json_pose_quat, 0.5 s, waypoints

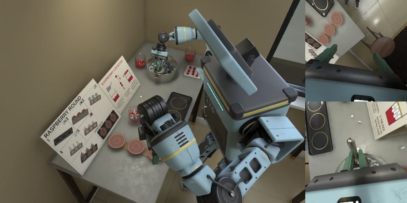R 238 -562 988, 31 45 -83, 82 -58 -1, 15. L 440 180 1248, 0 0 -100, 1 100 0, 110. Base. Camera 542 608 1970, -16 -66 -74, -98 22 1
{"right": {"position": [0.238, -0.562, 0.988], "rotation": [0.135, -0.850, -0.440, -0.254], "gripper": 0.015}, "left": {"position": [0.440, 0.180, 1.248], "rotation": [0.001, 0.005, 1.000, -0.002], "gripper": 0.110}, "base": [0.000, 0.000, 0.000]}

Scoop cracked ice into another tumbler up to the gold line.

{"right": {"position": [0.234, -0.568, 0.970], "rotation": [0.117, -0.861, -0.445, -0.218], "gripper": 0.000}, "left": {"rotation": [0.000, -0.001, 1.000, 0.000]}}
